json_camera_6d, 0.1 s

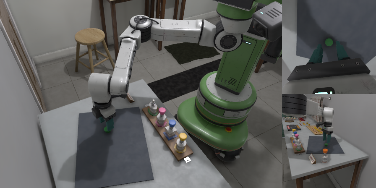R -146 124 931, 0 71 70, 64 54 -54, 45. Base. Camera 802, 1 -71 -70
{"arm": {"position": [-0.146, 0.124, 0.931], "rotation": [0.764, -0.450, 0.462, 0.645, 0.539, -0.542], "gripper": 0.045}, "base": [0.000, 0.000, 0.000]}

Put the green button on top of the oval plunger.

{"arm": {"position": [-0.147, 0.130, 0.936], "rotation": [0.764, -0.447, 0.465, 0.645, 0.539, -0.542], "gripper": 0.045}, "base": [0.000, 0.000, 0.000]}
